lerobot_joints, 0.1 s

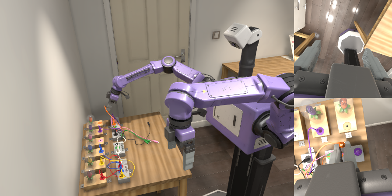R joints 133 61 26 70 -51 -54 19, 622 -563 143, 48 -7 -87, -16 -99 -1, 10. L joints 158 16 19 73 14 -109 48, 530 249 382, 0 0 -100, 0 -100 0, 94. Torso joints 759. Base. Camera 798 718 882, -30 -83 -47, -93 36 -6
{"right_j1.pos": 132.9, "right_j2.pos": 60.8, "right_j3.pos": 26.4, "right_j4.pos": 70.5, "right_j5.pos": -50.5, "right_j6.pos": -53.8, "right_j7.pos": 19.1, "right_grip.pos": 11, "left_j1.pos": 157.8, "left_j2.pos": 15.8, "left_j3.pos": 19.5, "left_j4.pos": 73.4, "left_j5.pos": 13.6, "left_j6.pos": -108.8, "left_j7.pos": 48.2, "left_grip.pos": 100, "t1.pos": 759.0, "forward.pos": 0.0, "left.pos": 0.0, "turn_left.pos": 0.0}

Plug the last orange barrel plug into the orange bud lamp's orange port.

{"right_j1.pos": 114.7, "right_j2.pos": 55.2, "right_j3.pos": 34.9, "right_j4.pos": 55.3, "right_j5.pos": -42.8, "right_j6.pos": -44.2, "right_j7.pos": 6.3, "right_grip.pos": 0, "left_j1.pos": 157.8, "left_j2.pos": 15.8, "left_j3.pos": 19.5, "left_j4.pos": 73.4, "left_j5.pos": 13.7, "left_j6.pos": -108.9, "left_j7.pos": 48.2, "left_grip.pos": 100, "t1.pos": 759.0, "forward.pos": 0.0, "left.pos": 0.0, "turn_left.pos": 0.0}
